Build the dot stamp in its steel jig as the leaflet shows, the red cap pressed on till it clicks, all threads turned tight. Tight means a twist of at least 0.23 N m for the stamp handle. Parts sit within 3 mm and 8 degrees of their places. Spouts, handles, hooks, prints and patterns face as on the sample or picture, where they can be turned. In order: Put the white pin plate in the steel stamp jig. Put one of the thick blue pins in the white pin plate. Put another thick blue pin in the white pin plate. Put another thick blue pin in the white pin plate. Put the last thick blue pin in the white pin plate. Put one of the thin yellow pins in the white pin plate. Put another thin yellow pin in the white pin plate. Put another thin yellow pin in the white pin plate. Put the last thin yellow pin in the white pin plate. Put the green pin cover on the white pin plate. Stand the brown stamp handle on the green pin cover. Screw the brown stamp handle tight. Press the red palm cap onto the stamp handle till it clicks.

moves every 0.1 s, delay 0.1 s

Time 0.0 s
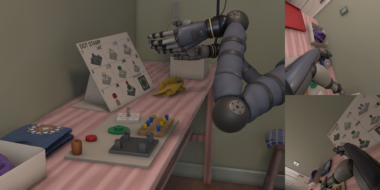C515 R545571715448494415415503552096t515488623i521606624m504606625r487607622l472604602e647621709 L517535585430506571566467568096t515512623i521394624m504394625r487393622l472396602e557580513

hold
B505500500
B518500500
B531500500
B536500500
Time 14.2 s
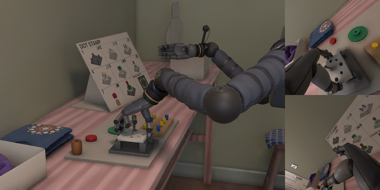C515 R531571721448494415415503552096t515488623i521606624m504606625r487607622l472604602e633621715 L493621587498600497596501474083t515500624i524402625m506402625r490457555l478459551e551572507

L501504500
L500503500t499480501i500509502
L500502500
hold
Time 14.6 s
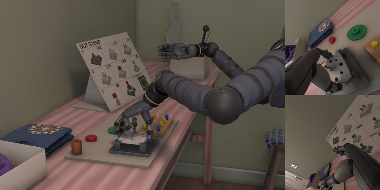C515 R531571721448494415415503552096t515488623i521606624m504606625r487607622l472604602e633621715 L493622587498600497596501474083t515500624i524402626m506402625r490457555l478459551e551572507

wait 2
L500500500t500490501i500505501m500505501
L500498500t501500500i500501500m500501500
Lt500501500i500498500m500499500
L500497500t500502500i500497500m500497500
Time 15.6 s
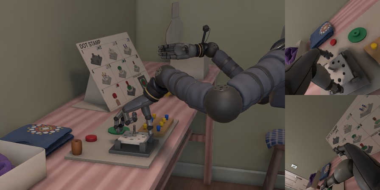C515 R531571721448494415415503552096t515488623i521606624m504606625r487607622l472604602e633621715 L494617587497600496596502470096t514508624i524396625m507396625r490458557l478459551e551571507

L511475516494514504500r500501504e492493507
L513478518494514504500t501500500r500500506l501500502
L512483517495511503500l501500502
L508488513497507502500r500500504
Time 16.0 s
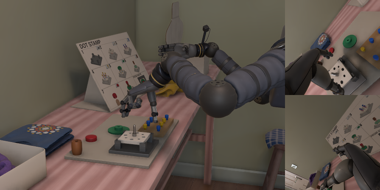C515 R531571721448494415415503552096t515488623i521606624m504606625r487607622l472604602e633621715 L498606593490599489588504452096t515511623i524396625m507395625r490460563l478461556e548568509

L504495507l500500502
L501499502500501500500
Ll500500502
L501500499
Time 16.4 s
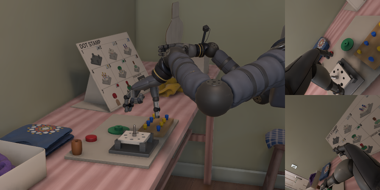C515 R531571721448494415415503552096t515488623i521606624m504606625r487607622l472604602e633621715 L499604596488598488585504448096t515511623i524396625m507395625r490459566l478461559e546569511

hold
L500500500i499499500m499507500
Lt500501500i496499500m498533494
Li493499500m499554472
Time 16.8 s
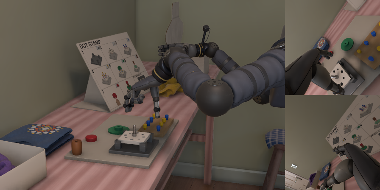C515 R531571721448494415415503552096t515488623i521606624m504606625r487607622l472604602e633621715 L500604596488599488585504448096t515511623i523395624m506400625r490459566l478461560e546568511

Lt500501500i493500499m500548455
Lm503525462
Li498498499m501507481
Lm500502493
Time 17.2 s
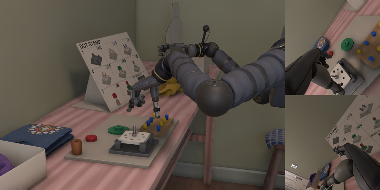C515 R531571721448494415415503552096t515488623i521606624m504606625r487607622l472604602e633621715 L500604596488599488585504448070t515512623i516398625m506456579r490459566l478461560e546569511

Lm500500495
L501499501t500497501i500505501
L504497505499502501500t500489501i500512501
L508496511498504501500t500489501i500511500
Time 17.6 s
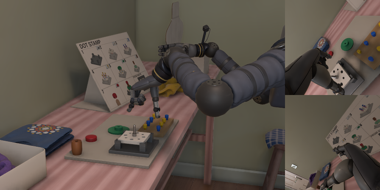C515 R531571721448494415415503552096t515488623i521606624m504606625r487607622l472604602e633621715 L500604597487598487585504447063t515508624i515404627m506456575r490459566l478461560e545569512

L513500519496508502500t500488500i500507499
L518506526495512504500t500489500i500508499
L520512530494515505500t500488500i500511500
L521516530493516504500t500488500i500512500
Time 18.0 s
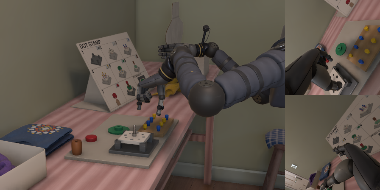C515 R531571721448494415415503552096t515488623i521606624m504606625r487607622l472604602e633621715 L507606607480596483574504433041t515492625i515417625m506456575r490459566l478461560e540572519

L520520527493516504500t500489500i500512500e489508522
L517523523494515504500t500490500i500512500e493511518
L511523515496511503500t500491500i500512500e497511512
L506520508498506502500t500491500i500505500
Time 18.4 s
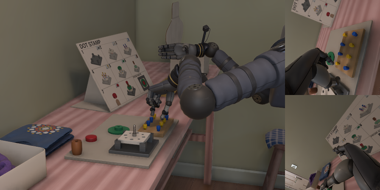C515 R531571721448494415415503552096t515488623i521606624m504606625r487607622l472604602e633621715 L514615617471593479559500419021t515479625i516432626m506456574r490459566l478461560e537577527

L502512502499503501500t500497500
L501504500t500496499i500507499m500500499r500500499l500500499
Lt500497500i500503500m501500500r500501500l501500500
Lt500496499i500503499
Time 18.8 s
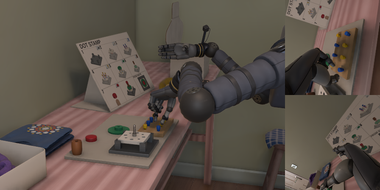C515 R531571721448494415415503552096t515488623i521606624m504606625r487607622l472604602e633621715 L514618618469593479556500417012t515473624i516437625m506456574r490460566l479461559e537578527

L500500500t500498500i500499500r500500501
L500506500t500497499i500503499r500499500
L500512500t500491498i501509498m499500497r500499498l500500498
L500513500t499499501i499499501m499500500r499500500l499500500
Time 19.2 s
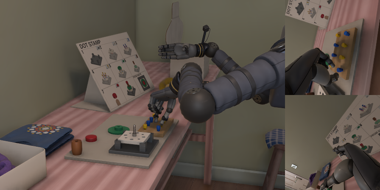C515 R531571721448494415415503552096t515488623i521606624m504606625r487607622l472604602e633621715 L514621618469593479556500417005t515468623i516441624m507456574r490459566l479461559e537579527

L500511500t500497500i500501500m499500500r499500500
Lt500504501i499494501m500500502r500500501l500500501
L500502500
Li499496501
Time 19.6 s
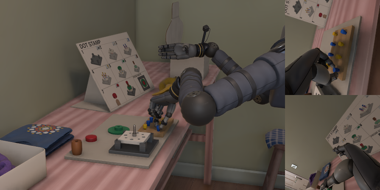C515 R531571721448494415415503552096t515488623i521606624m504606625r487607622l472604602e633621715 L514624618469593479557500417008t515469624i515438625m506456575r490460566l478461559e538580527

hold
Lt500496500i500503500
Li501506500
Lt500496500i501506500
Lt500496500i501506500
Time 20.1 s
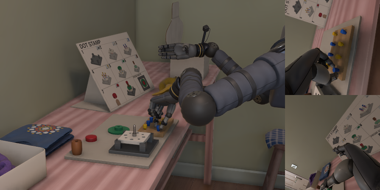C515 R531571721448494415415503552096t515488623i521606624m504606625r487607622l472604602e633621715 L514624618469593479557500417004t515467624i516440626m506456575r490460566l479461559e538580527

Lt500497499i500504498m500500499
Lt501493498i501507497m500500497r500500497l500500498
L500498500l501500497
L500491500t501491498i501507498m500500497r500500497
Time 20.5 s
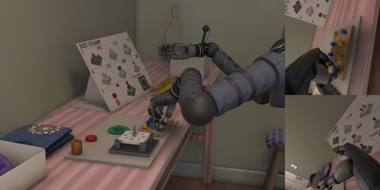C515 R531571721448494415415503552096t515488623i521606624m504606625r487607622l472604602e633621715 L514624618469593479557500418003t515467624i516442625m506456573r490460564l478461558e538580527

L500482499500499500500m500500497r500500497l501499498
L496474493500498501500m500500497r500500497l500500498
L492469486500498501500
L485468474500496500500t500493498i501508498m500500497r500500497l500500498
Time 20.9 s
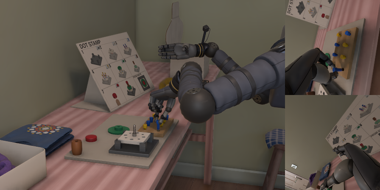C515 R531571721448494415415503552096t515488623i521606624m504606625r487607622l472604602e633621715 L513615616469593479558500419003t515466624i516441626m506456569r490460561l479460555e538576525

L478470464501495500500
L474475458501494500500e519477466
L473480456500494500500t501493498m500500497r500499499l500499499
L473488455500494501500
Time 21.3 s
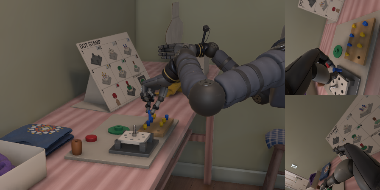C515 R531571721448494415415503552096t515488623i521606624m504606625r487607622l472604602e633621715 L503603600471593477564501423003t515466624i516441626m506456567r490460559l479460553e545566511

L473496456501494501500
L477508463501495500500r499499499l500499499
L483518472500496501500
L490523484500497501500
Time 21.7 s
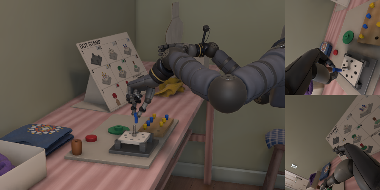C515 R532571721448494415415503552096t515488623i521606624m504606625r487607622l472604602e633621715 L493603582472593476570502429003t515466624i516441626m506456565r490458558l478459552e555564502

L496521494
L499513499
hold
hold
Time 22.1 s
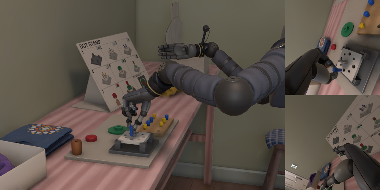C515 R531571721448494415415503552096t515488623i521606624m504606625r487607622l472604602e633621715 L491611579472593475571503430003t515466624i516441626m506456565r490458557l478458552e556565501

hold
L500502500500500499500
L500504500
L500505500499500499500
L500505500
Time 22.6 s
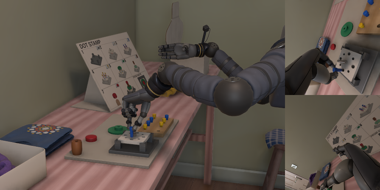C515 R531571721448494415415503552096t515488623i521606624m504606625r487607622l472604602e633621715 L491612579473593475571502430003t515466624i516441626m506456565r490458557l478458552e555565501

L500505500
L500505501
hold
L500501500
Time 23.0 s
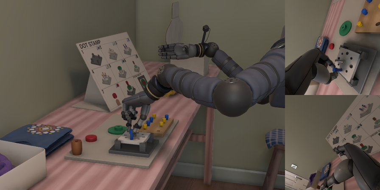C515 R531571721448494415415503552096t515488623i521606624m504606625r487607622l472604602e633621715 L491614579473593475571501430003t515466624i516441626m506456565r490458557l478458552e555566502

hold
hold
L501506500t501496499i501504499
L500511500t500499500i500501500
L500512500t500502500i500499500
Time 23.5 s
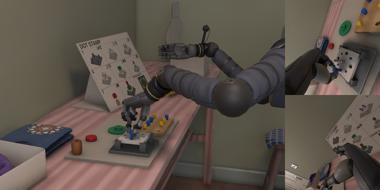C515 R531571721448494415415503552096t515488623i521606624m504606625r487607622l472604602e633621715 L491615579473593475571501430003t515466624i516441626m506456565r490458557l478458552e555566502

L500508500t500503500i500497500
L500504500t500504500i499496500
Li499496500
Lt500501500m500500502r500500502l500500501
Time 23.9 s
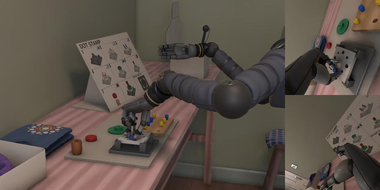C515 R531571721448494415415503552096t515488623i521606624m504606625r487607622l472604602e633621715 L491619579473593475571502430008t515469625i516438626m506456565r490458557l478458552e555567502

Lt500501500
L500499500
L500492500r500501501l500501501
L501483501m500500502r500501502
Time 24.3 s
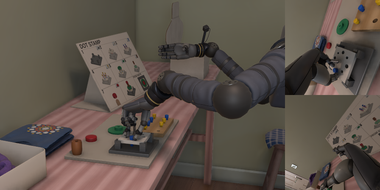C515 R531571721448494415415503552096t515488623i521606624m504606625r487607622l472604602e633621715 L491618579473593475571501430010t515471625i515436626m506456566r490459559l478459553e555567502

L502476505500503500500r500502503l500500502
L504474513500506500500t500499500m500500502r500500504l501502503
L507478525500510500500i500501499m500500502r500500504l501502503
L511485536499514500500m500500502l501501503e483501516
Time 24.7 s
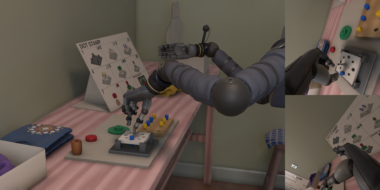C515 R532571721448494415415503552096t515488623i521606624m504606625r487607622l472604602e633621715 L492608583472593476567502426010t515471625i515436626m507456568r490460563l478460556e554565502

L512492543499516500500m500500502r500500502e480503520
L513497546500517500500m500500502l500500502
L514502546500517500500m500500502
L514506546500517500500m500500502
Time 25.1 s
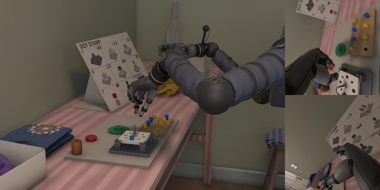C515 R531571721447494415415503552096t515488623i521606624m504606625r487607622l472604602e633621715 L497605603467593483547501412009t515470625i515436625m507456571r490460566l478461559e546567511

L513510545500517501500m499500502
L513513544500516501500m499500502
L512517540499515500500m500500502
L510519535499514500500e489509524
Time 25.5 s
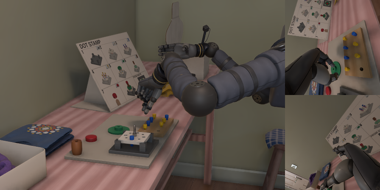C515 R531571721447494415415503552096t515488623i521606624m504606625r487607622l472604602e633621715 L503610623463592491523500403009t515470625i515436625m506456573r490460566l478461559e538572523

L507519523500509500500m500500501e494507515
L504516511501504500500
L502510503501502500500
hold
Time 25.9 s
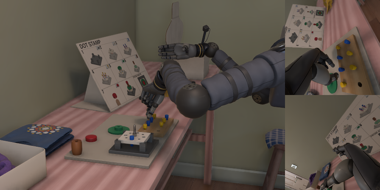C515 R531571721448494415415503552096t515488623i521606624m504606625r487607622l472604602e633621715 L505618632462592495511500401009t515470625i515436625m506456574r490460566l478461559e535577531

hold
L500500500
L500501500
L500507500
L500512500
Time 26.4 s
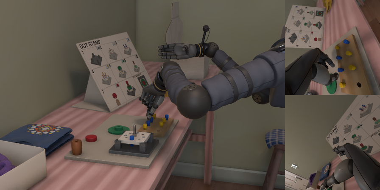C515 R531571721448494415415503552096t515488623i521606624m504606625r487607622l472604602e633621715 L505619632462592496511500401009t515470625i515436625m506456574r490460566l478461559e535577531

L500513500
L500511500
L500506500
hold
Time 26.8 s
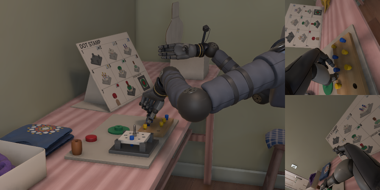C515 R531571721448494415415503552096t515488623i521606624m504606625r487607622l472604602e633621715 L505624632462592495511500401009t515470625i515436625m506456574r490460566l478461559e536579531

L500500500
hold
Lt500495500i500503500
Lt500494500i500504500
Li500504500
Lt500495500i500505500
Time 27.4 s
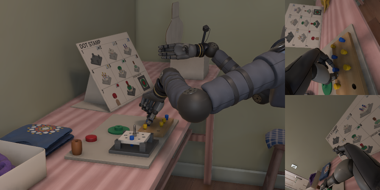C515 R531571721448494415415503552096t515488623i521606624m504606625r487607622l472604602e633621715 L505624632462592496511500401004t515466625i515439625m506456574r490460566l478461559e536579531

Lt501496499i501503499m500500499l501500500
Lt501492497i501507497m500500497r500500497l501500498
L500499500
L500492500t501491497i501508498m500500497r500500497l501500497
